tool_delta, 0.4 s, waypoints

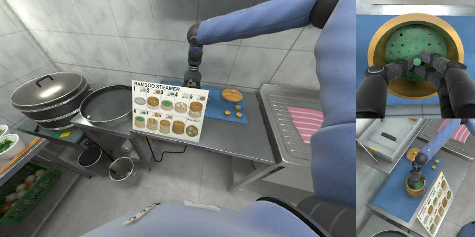R 85 516 683, -3 100 1, -95 -3 30, 4, tips 0 -14 176, 15 16 179, -15 9 176. Base. Camera 619, 0 75 66, 100 0 0

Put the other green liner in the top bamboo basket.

R500500501500500500529t500483501i500509500m500514502 B500500500
